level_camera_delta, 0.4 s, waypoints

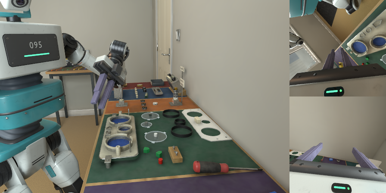R -205 -101 328, 100 7 6, 6 -11 -99, 128. L -168 220 653, -24 67 -71, 51 71 50, 26. Base. Camera 395, -1 29 96, 100 3 0

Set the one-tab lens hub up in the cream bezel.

R500500500 L507536514512539459500 B500500500
